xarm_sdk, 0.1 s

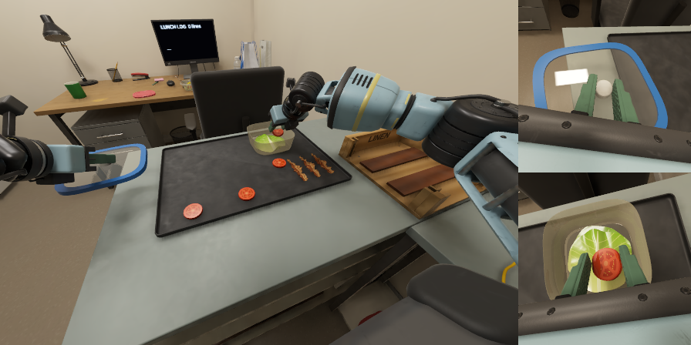R 759 -308 83, 66 1 -76, 1 -100 0, 40. L 680 191 131, 74 -31 -59, -38 -92 0, 22. Base. Head -22 41. Camera 240 -31 373, 70 -28 -66, -37 -93 0
right.set_servo_cartesian([759.3, -308.2, 83.2, -179.7, -41.0, 0.2])
right.set_gripper_position(310)
left.set_servo_cartesian([680.2, 190.9, 130.7, 179.6, -53.7, -22.2])
left.set_gripper_position(171)
base.move(0.0, 0.0, 0.0)
head.move(-21.6, 41.1)

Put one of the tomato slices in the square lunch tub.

right.set_servo_cartesian([759.3, -308.6, 54.9, -180.2, -40.9, 0.0])
right.set_gripper_position(304)
left.set_servo_cartesian([680.4, 190.5, 131.0, 179.6, -53.7, -22.2])
left.set_gripper_position(107)
base.move(0.0, 0.1, 0.0)
